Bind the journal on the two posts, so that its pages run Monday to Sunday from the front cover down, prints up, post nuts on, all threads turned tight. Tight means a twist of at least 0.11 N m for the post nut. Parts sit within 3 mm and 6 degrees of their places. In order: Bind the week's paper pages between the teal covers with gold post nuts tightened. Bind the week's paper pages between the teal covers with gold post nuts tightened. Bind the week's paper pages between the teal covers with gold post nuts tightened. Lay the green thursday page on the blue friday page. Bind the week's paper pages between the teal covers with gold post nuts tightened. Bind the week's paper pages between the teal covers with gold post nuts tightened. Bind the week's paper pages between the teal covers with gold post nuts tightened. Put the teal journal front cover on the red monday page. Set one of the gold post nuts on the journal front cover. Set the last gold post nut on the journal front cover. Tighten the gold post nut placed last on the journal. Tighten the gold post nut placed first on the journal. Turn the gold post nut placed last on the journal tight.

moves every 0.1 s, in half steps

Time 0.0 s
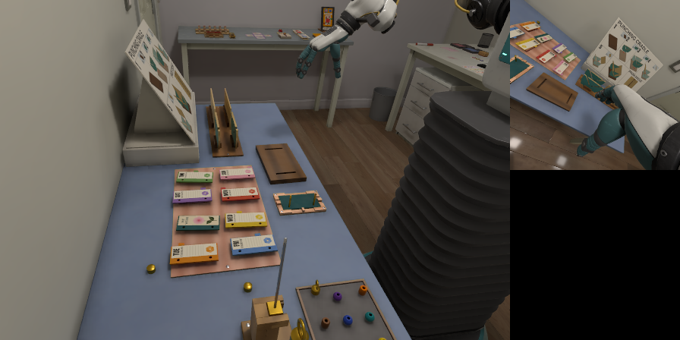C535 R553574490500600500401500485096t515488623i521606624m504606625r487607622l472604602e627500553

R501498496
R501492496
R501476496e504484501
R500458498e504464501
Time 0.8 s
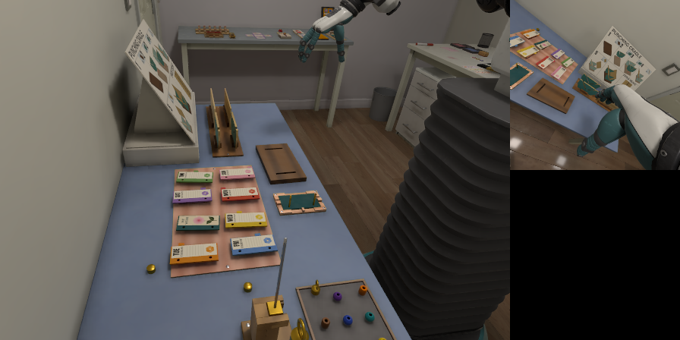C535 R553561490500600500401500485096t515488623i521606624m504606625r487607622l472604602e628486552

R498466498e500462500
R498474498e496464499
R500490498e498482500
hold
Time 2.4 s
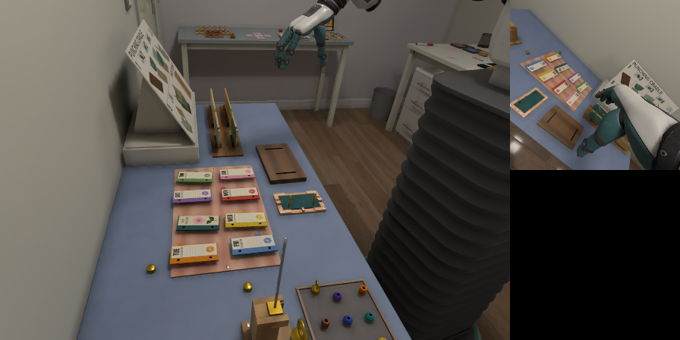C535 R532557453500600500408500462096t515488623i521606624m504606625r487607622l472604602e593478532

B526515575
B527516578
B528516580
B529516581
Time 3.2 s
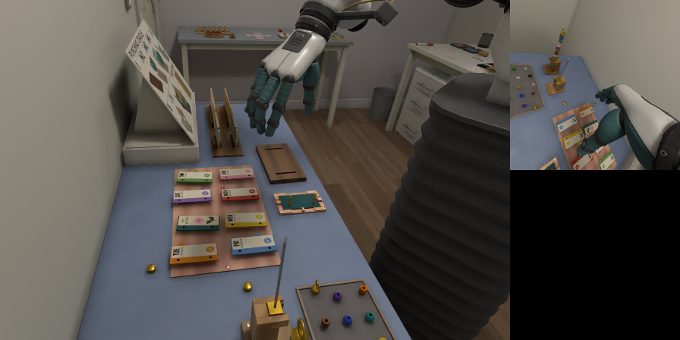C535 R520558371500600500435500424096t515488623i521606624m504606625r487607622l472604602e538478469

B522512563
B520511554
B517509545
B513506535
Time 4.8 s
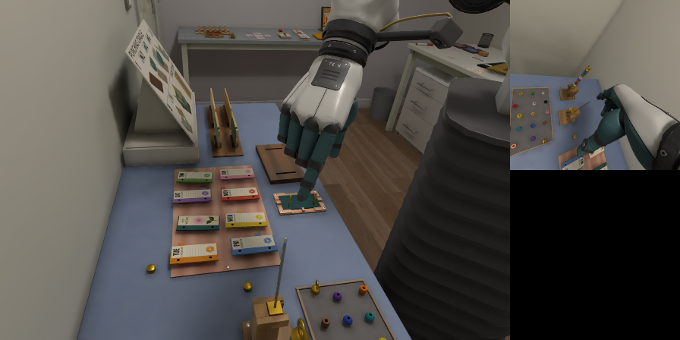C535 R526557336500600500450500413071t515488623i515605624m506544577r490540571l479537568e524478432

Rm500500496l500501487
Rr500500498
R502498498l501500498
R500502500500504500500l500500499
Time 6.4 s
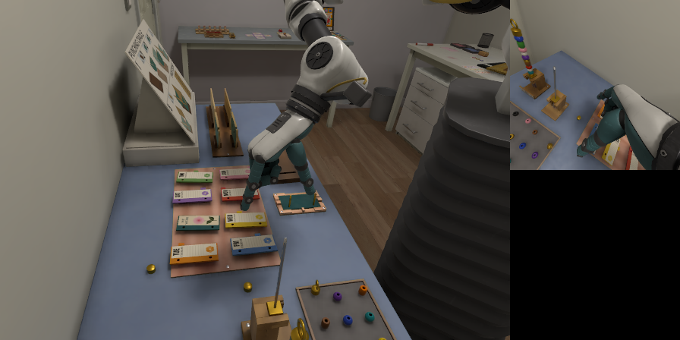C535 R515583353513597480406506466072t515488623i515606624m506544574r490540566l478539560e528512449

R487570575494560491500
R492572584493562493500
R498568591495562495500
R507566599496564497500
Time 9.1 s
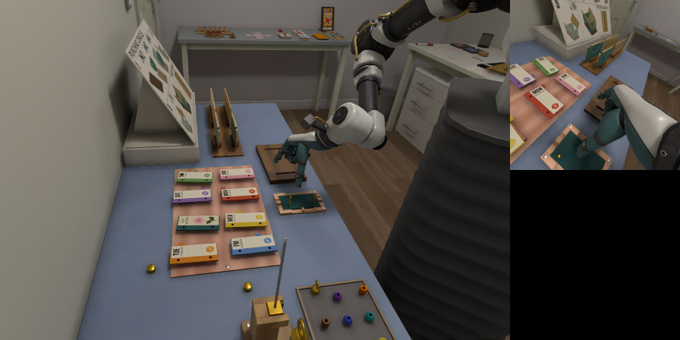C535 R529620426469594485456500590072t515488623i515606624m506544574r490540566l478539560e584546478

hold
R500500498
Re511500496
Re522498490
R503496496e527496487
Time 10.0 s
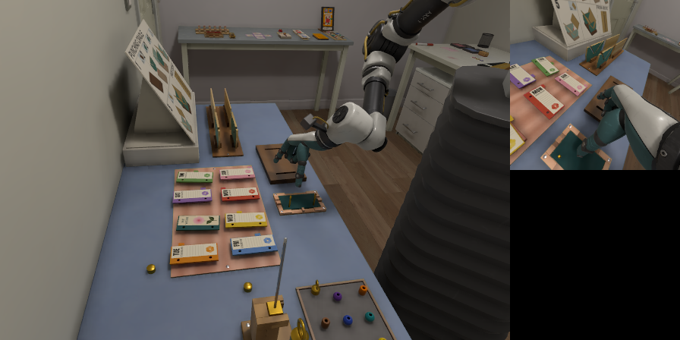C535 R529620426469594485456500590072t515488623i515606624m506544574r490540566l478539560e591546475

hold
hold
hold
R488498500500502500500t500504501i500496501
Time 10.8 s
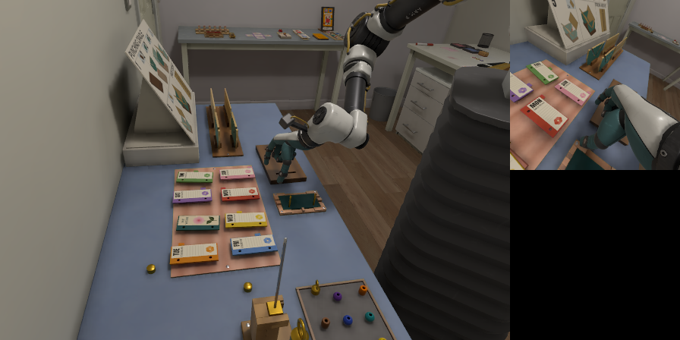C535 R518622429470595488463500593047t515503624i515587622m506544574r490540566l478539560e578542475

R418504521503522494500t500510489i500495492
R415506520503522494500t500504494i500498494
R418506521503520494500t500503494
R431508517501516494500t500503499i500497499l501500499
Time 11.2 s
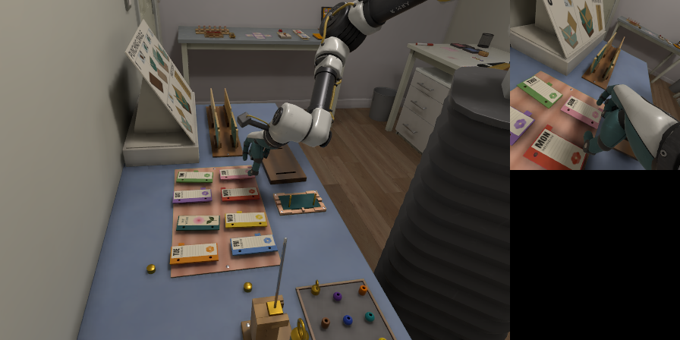C535 R500624434473596494478500597037t516511614i515583614m506544574r490540566l478539560e560537469

R446512514501510496500t497501497i499500499l501500500
R464518509t500500498
R480518506502502500500t500499499
R491510502
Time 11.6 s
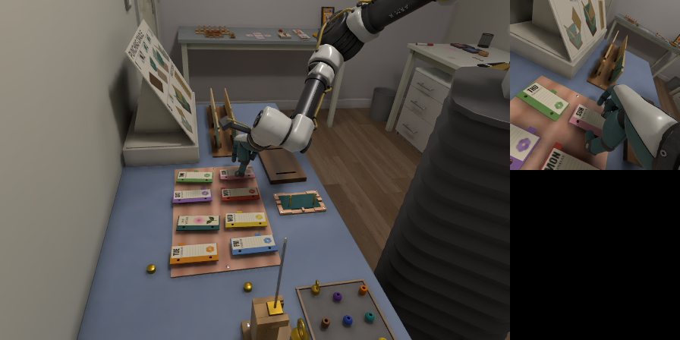C535 R493628437474596495481500598037t515511613i515583613m506544574r490540566l479539560e559541465

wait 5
R500496498
hold
hold
R500508498
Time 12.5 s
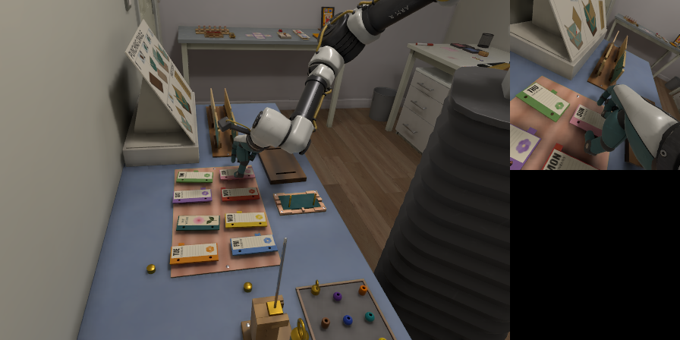C535 R493628437474596495481500598037t515511613i515583613m506544574r490540566l479539560e559542464

R502520498500498500500
R503522496
R503516496
R501508496
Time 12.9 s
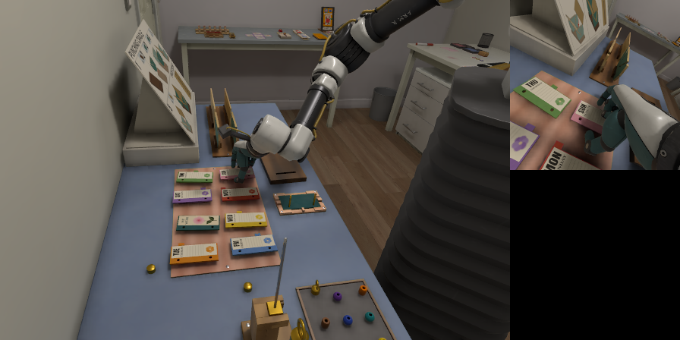C535 R493633437474596495480500598037t515511613i515583613m506544574r490540566l479539560e563547462

hold
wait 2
Rt501505494i501495494
hold
Rt501504495i501495496
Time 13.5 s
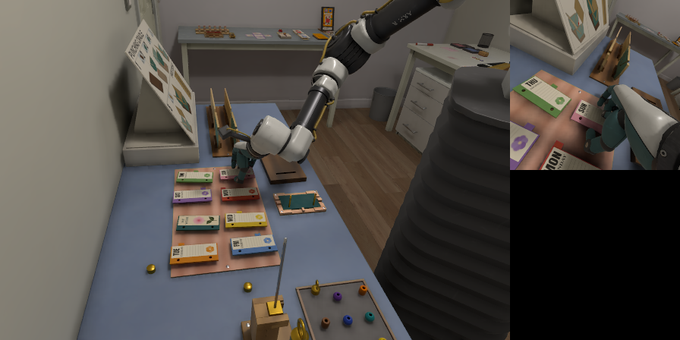C535 R493633437474596495480500598030t515515608i516578608m506544574r490540566l479539560e563548461

Rt501504498i501496499
Rt500502500i500498500m500500499r500500499l500500499
Rt500502500i500498500m500499500r500501500l500501500
hold
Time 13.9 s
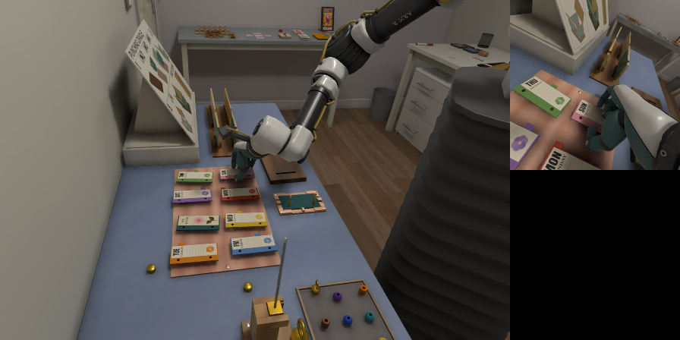C535 R493633437474596495480500598026t516518607i516575608m506544574r490540565l479539559e563548461

Rm500500498r500500499l500500499
Ri500499500m500501500r500499500l500499500
Rt500501500i500498500m500500499r500500499l500500499
Rm500500499r500500498l500500499
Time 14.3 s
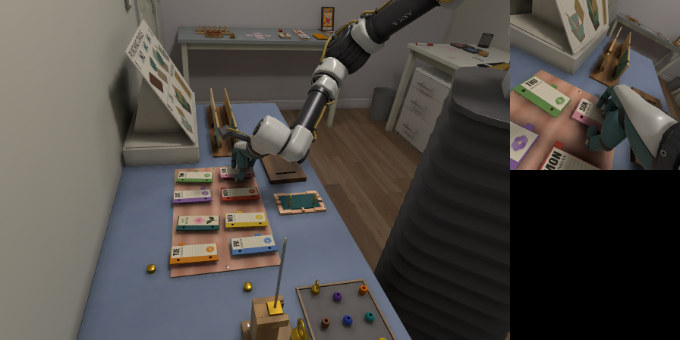C535 R493633437474596495480500598024t516519607i516573608m506544573r490540565l479539559e563548461

Rm500500498r500501498l500501498
Ri500501500
hold
hold
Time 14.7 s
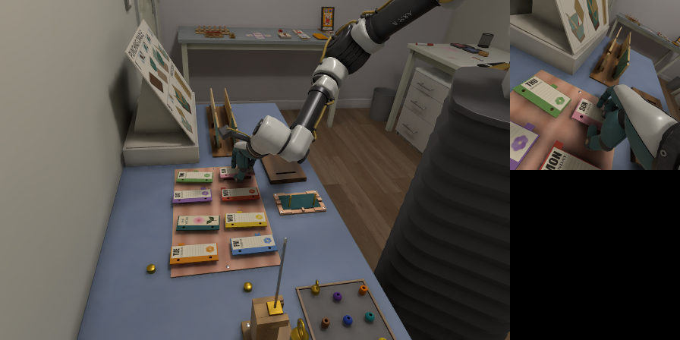C535 R493633437474596495480500598023t516520607i517573608m506544571r490541563l478540557e563548461

R505482495
R512466492m500500501r500500501l501499501
R523452484
R540448475
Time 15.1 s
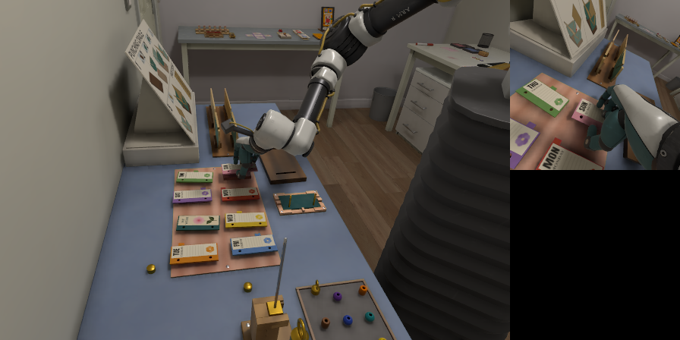C535 R495627435474596495480500598023t516520607i517574608m506544572r490541564l479539558e560542465

R561458461
R577476452
R588488444500502500500
R589496442
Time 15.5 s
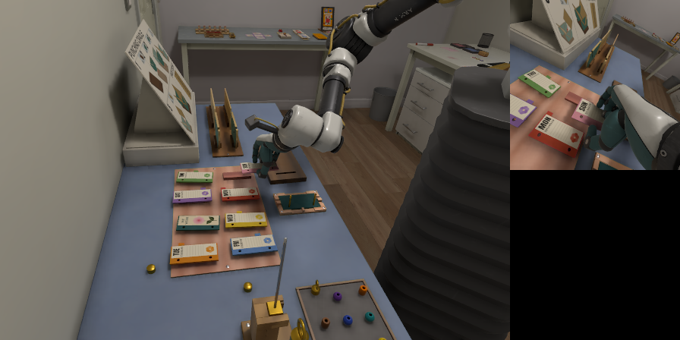C535 R510621426474596495481500598023t516520607i517574608m506544572r490541564l479539558e568546466

R587498442
R585500443
R575502452
R565504458
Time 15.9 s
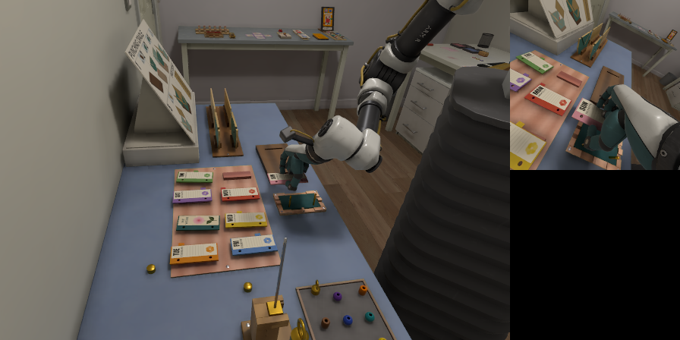C535 R528622415474596495481500598023t516520607i517574608m506544572r490541564l479539558e591563456

R549504467m500500501
R533506478500502500500
R517504487
R505500495
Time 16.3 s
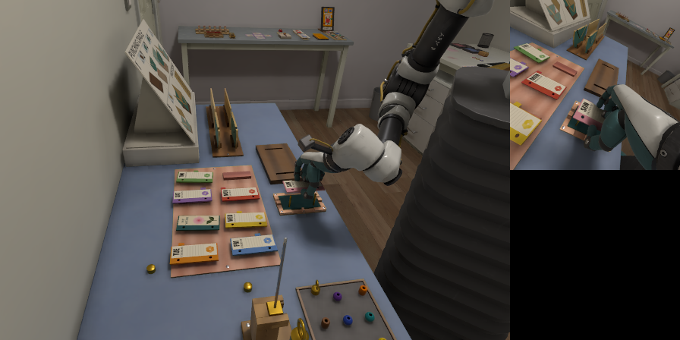C535 R536623410473596495482500598023t516520607i517574608m506544573r490541564l479539558e602568449

hold
hold
hold
R497504495500496500500
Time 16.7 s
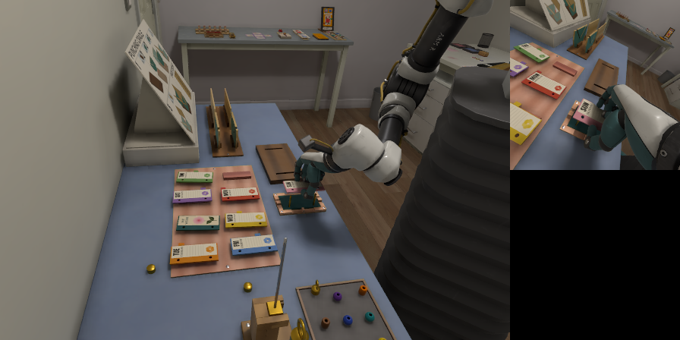C535 R536623410474596495482500598023t516520607i517574608m506544573r490541564l479539558e602568450

R495512495500494500500
R494514497
R498512498
R501510496
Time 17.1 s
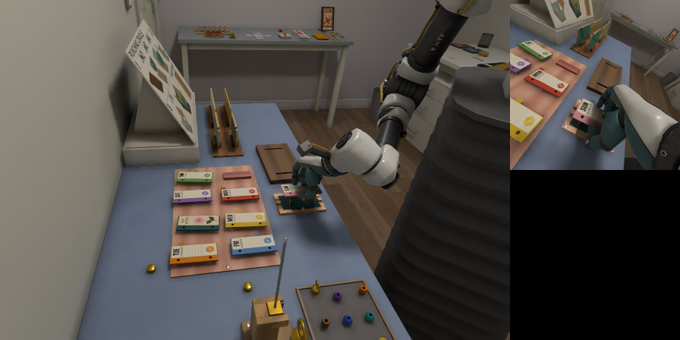C535 R535626410474596494479500598023t516520607i517574608m506544573r490541564l479539558e602568449

R502510498
R500512498
R500514498
R500516498
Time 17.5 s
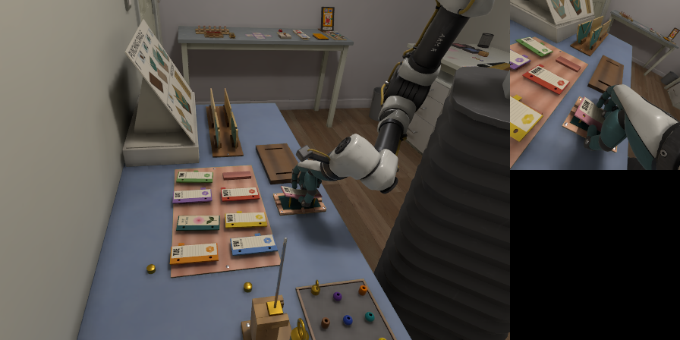C535 R535629410474596494479500598023t516520607i517574608m506544573r490541564l479539558e602568448

R500516498
R501514496
R501512496
hold
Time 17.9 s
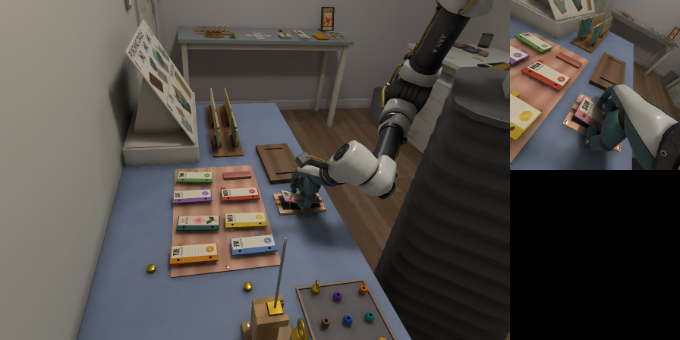C535 R535633410474596494479500598023t516520607i517574608m506544573r490541564l479539558e603569447

hold
hold
Rt501499500i500501500r500500501
Rt500496503i499504503l500500501
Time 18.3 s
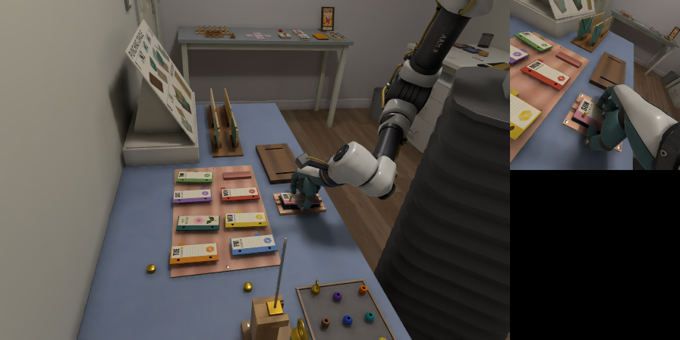C535 R535633410474596494479500598024t516520607i517574608m506544573r490541564l479539558e603569447

Rt499493505i499507505m500500501r500500501
Rt499493505i499507505r500500501l500500501
Rt499495503
hold
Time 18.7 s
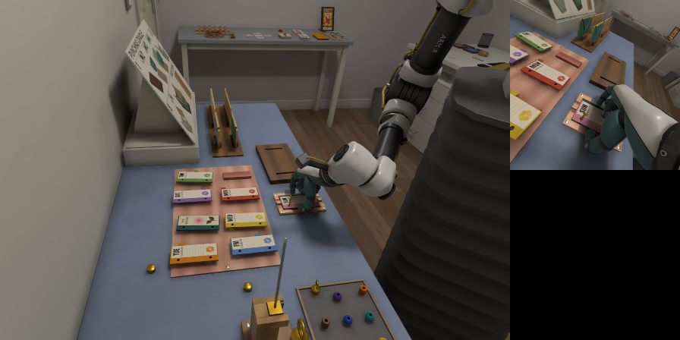C535 R535633410474596494479500598036t515512612i515582614m506544574r490541566l479539559e603569447

hold
hold
R500488498
R500472498
R492456498
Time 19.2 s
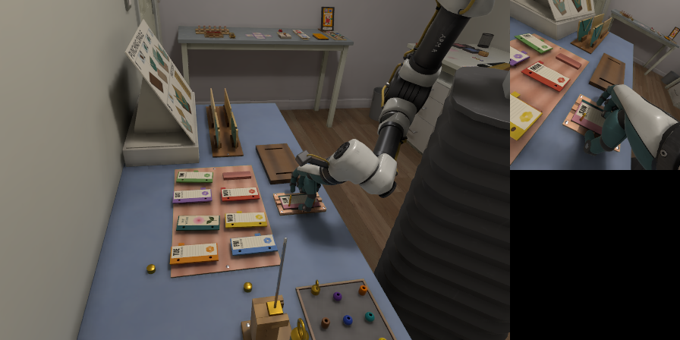C535 R535631410474596494479500598036t515511613i515582614m506544574r490541566l479539559e602568448

R476444497
R450454496
R421476497
R401494497500502500500
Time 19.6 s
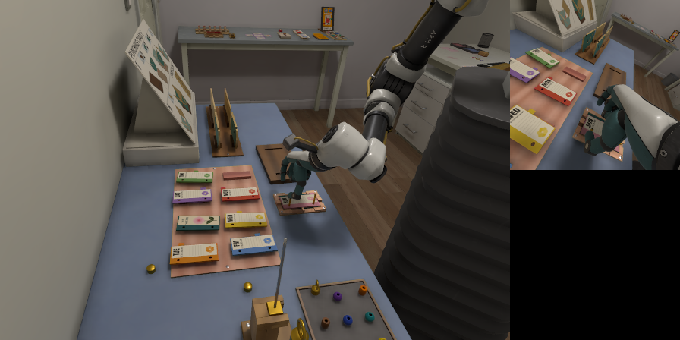C535 R525622410474596494479500598036t515511613i515582614m506544574r490541566l479539559e589566451

R396498498
R397498496500502500500
R399498496
R399498496500502500500
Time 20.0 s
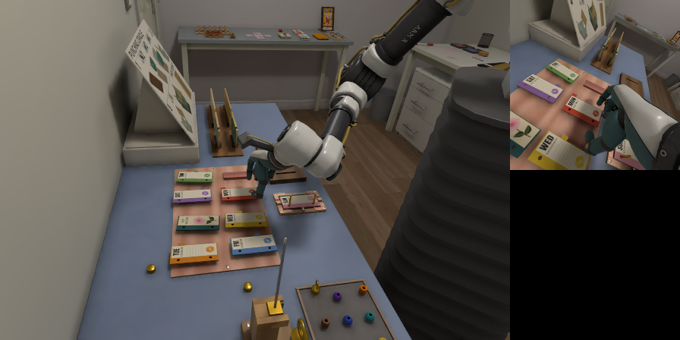C535 R502623409474596494480501598036t515511613i515582614m506544574r490541566l479539559e570562448

R396498498502504500500
R396498498
R401500497
R409502496500500502500
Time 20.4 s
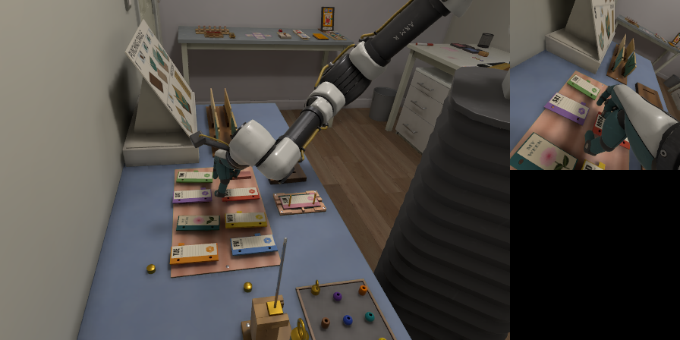C535 R483623409474597495482500598036t515511613i515582614m506544574r490541566l479539559e558560437

R423506497
R443512499
R464518497
R484516497
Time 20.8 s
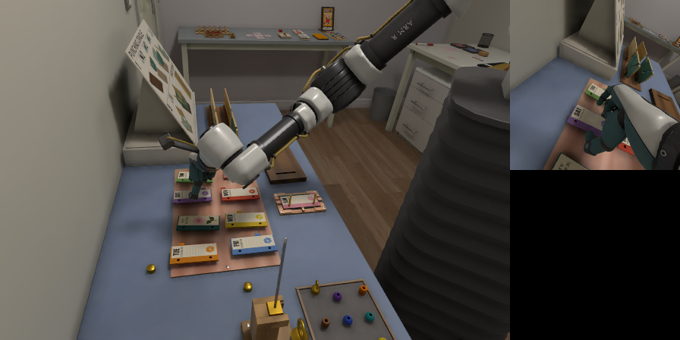C535 R467626409474596495483500598036t515511613i515582614m506544574r490541566l479539559e552560425

R496506499
hold
hold
hold
hold
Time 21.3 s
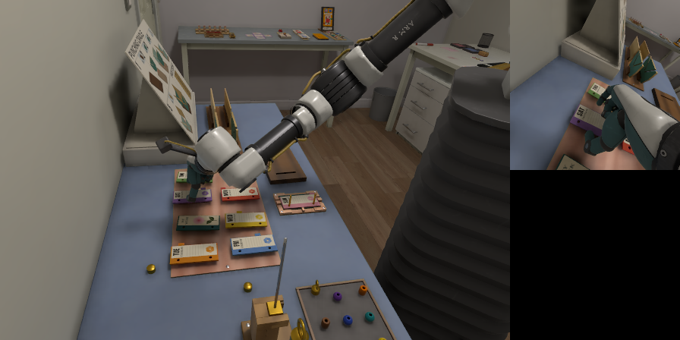C535 R465628409473596495482500598036t515511613i515582614m506544574r490541566l479539559e552560424

hold
hold
R504496501
hold
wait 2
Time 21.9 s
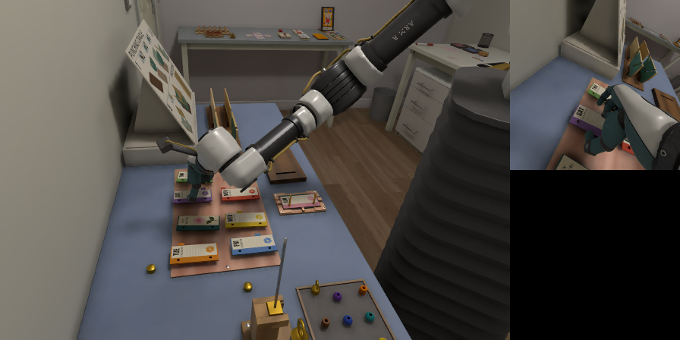C535 R466628409473596495482500598036t515511613i515582614m506544574r490541566l479539559e552561424

R502510498
R502524498
R503526496
R500518498
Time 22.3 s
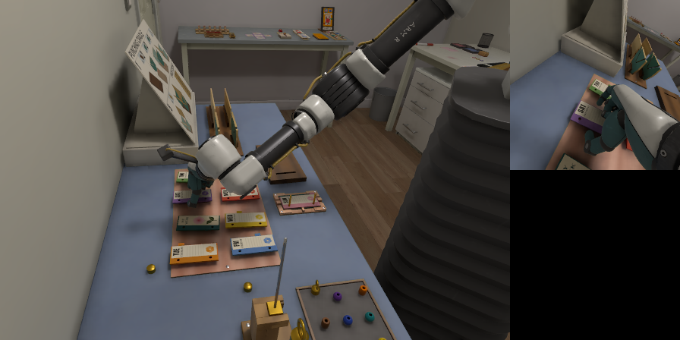C535 R466632409474596495482500598036t515511613i515582614m506544574r490541566l479539559e553562421

hold
R502500498
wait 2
Rt501505495i501495494
Rt501505494
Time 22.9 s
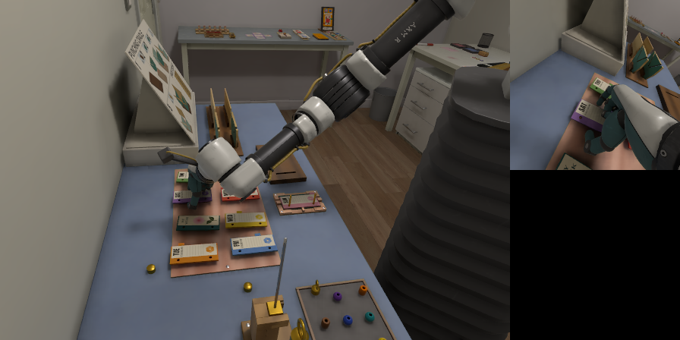C535 R466633409473596495482500598034t515513611i516580612m506544574r490541566l479539559e553562420

Rt501504495
Rt500504498i500497499
Rt500502499i500498499
Rt500502500m500500498r500500498l500500499
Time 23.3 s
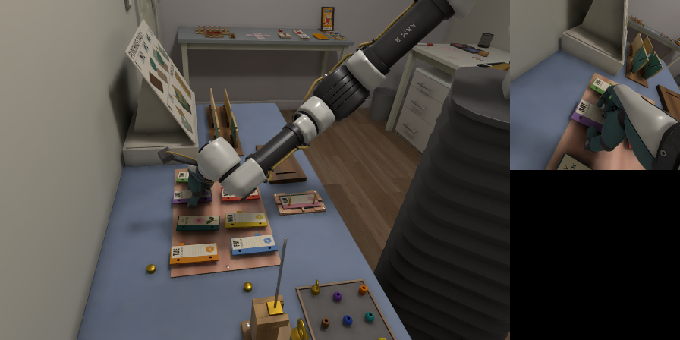C535 R466633409473596495482500598026t516518606i516575607m506544574r490541566l479539559e553562420

Rm500500501r500499500l501500500
Ri500499500m500500499r500500499l500500499
Rm500500498r500500499
Rm500500501r500500501l500500501
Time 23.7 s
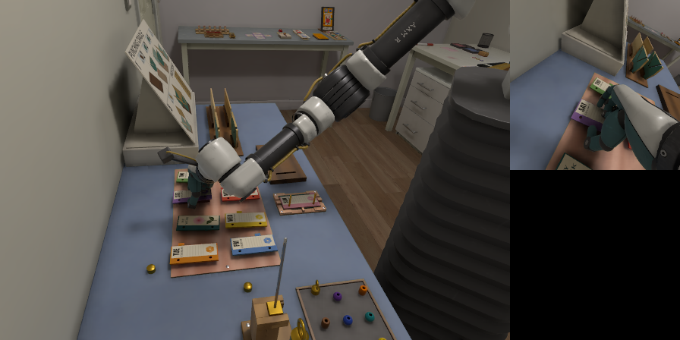C535 R466633409473596495482500598025t516519607i516574607m506544573r490540565l479539558e553562420

Rt500501499i500499500m500499500r499500500l501500500
Rm500500499r500500499l500501499
Rr500501498
Rm500500498l500500498
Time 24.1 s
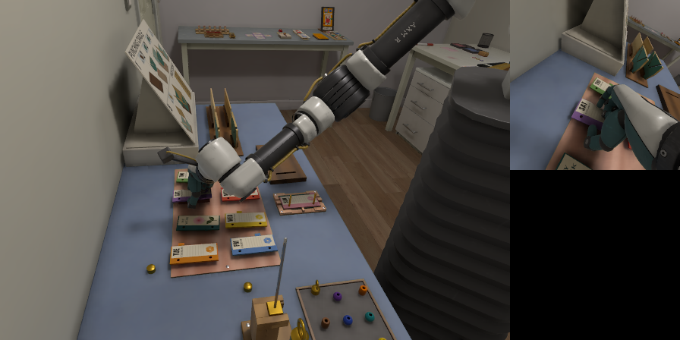C535 R466633409473596495482500598023t516520606i517574607m506544572r490540564l478540558e553562420

Rr500500499
R504494501r500500499
R510484500
R518470500
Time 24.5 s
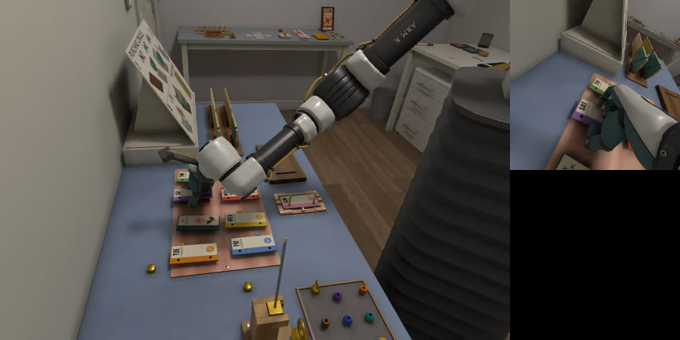C535 R466633409473596495482500598023t516520606i517574607m506543571r490541563l479539557e553562421

R533458500
R547452501
R569456501
R587464501
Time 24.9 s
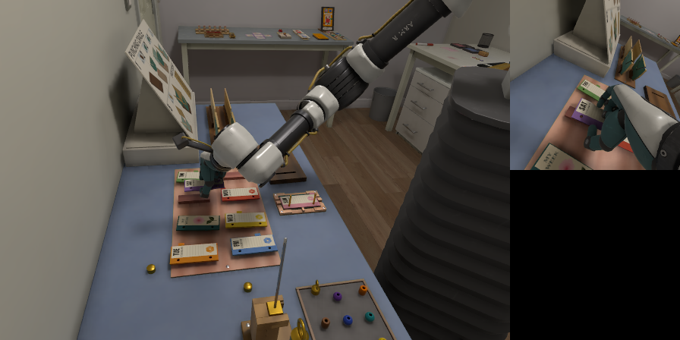C535 R476624409473596495482500598023t516520606i517574607m506543571r490541563l479539557e556560435

R598480501
R600492499
R602498500500500498500
R600498499500498498500
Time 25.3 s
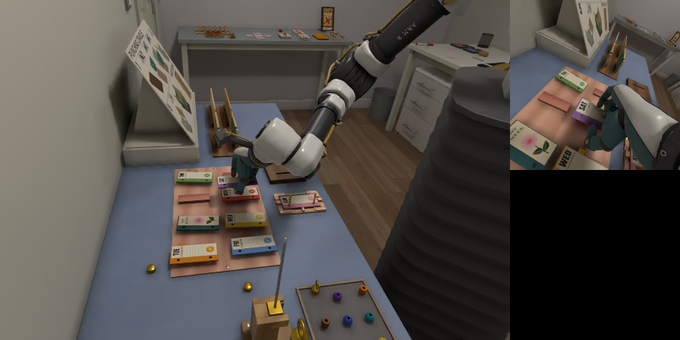C535 R497621410473596495482500598023t516520606i517574607m506543571r490541563l479539557e566561446

R602500498
R602500498
R600498499
R596498501
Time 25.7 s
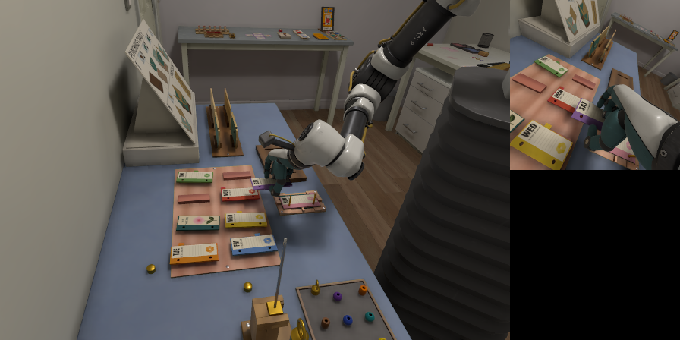C535 R518621410474596495481500598023t516520606i517574607m506543571r490541563l479539557e582565451

R584500498
R570504497
R551504498500498500500
R535504499
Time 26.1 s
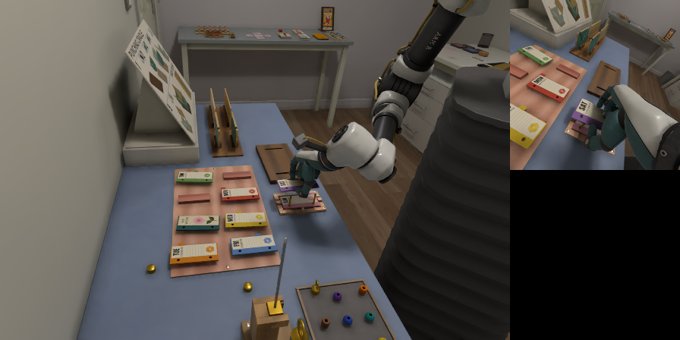C535 R534622410474596495481500598023t516520606i517574607m506543571r490541563l479539557e599567450

R519502498
hold
hold
hold
hold
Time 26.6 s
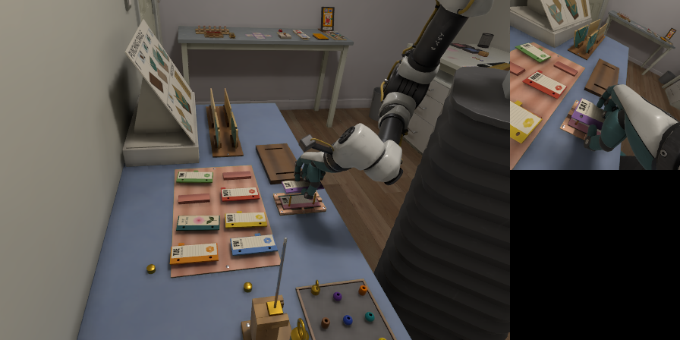C535 R536623410474596495481500598023t516520606i517574607m506543571r490541563l479539557e602567450

hold
R501498496
hold
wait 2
R500508498500502500500
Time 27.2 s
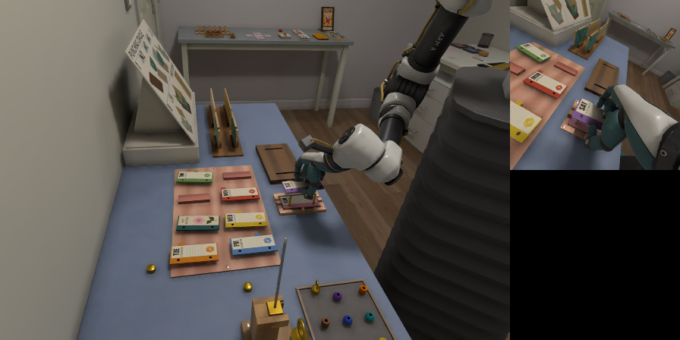C535 R536623410474596495481500598023t516520606i517574607m506543571r490541563l479539557e602568450

R500518500502504502500
R500518498
R500510498
R500508498
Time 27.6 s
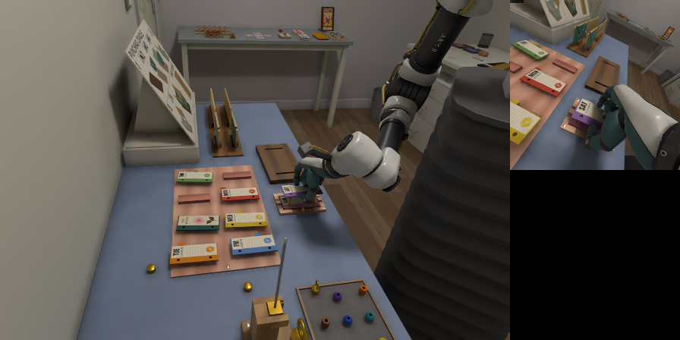C535 R536627410473596496482499598023t516520606i517574607m506543571r490541563l479539557e603568448

R500510498
R500512498
R500514498
R501514496
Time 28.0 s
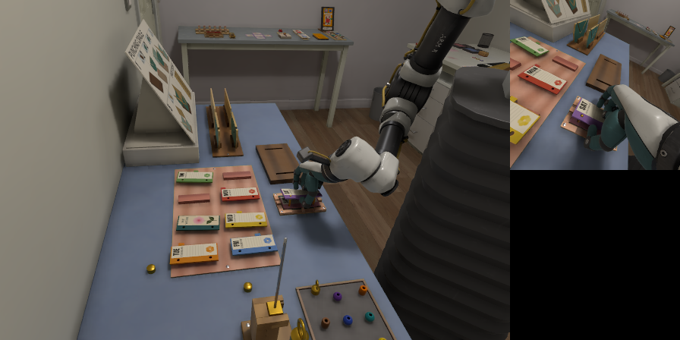C535 R536630410473596496482499598023t516520606i517574607m506543571r490541563l479539557e603569447

R501514496
R500512498
R500510498
R502506498
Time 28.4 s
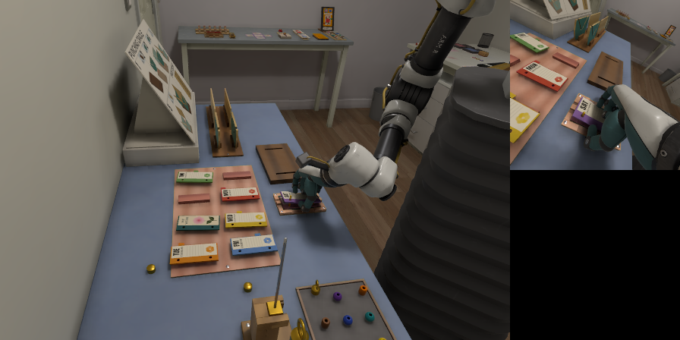C535 R536633410473596496482500598023t516520606i517574607m506543571r490541563l479539557e603569446

hold
hold
hold
Rt500500501i500500501
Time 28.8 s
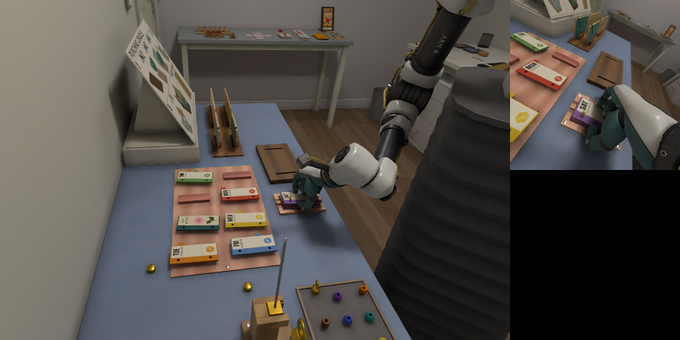C535 R536633410473596496482500598023t516520606i517574607m506543571r490541563l479539557e603569446

Rt500497504i499503504m500500501r500500501l500500501
Rt500493505i499507505m500500503r500500502l500500502
R500494498t499492505i499508505m500500503
R500480498r500500502l500500502
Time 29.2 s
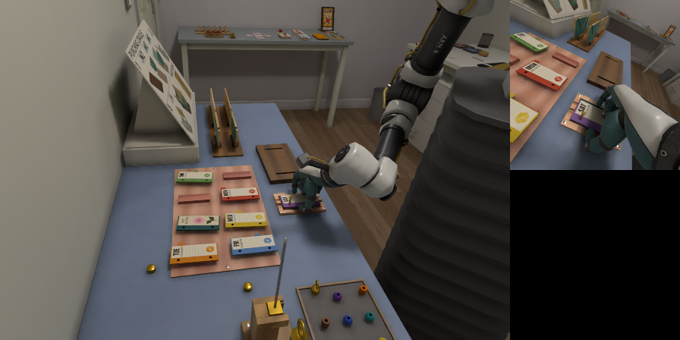C535 R536632410473596496482500598034t515513612i515581613m506543574r490541564l478539558e603569446

R499462496
R489448482
R474448464l501500500
R455466440
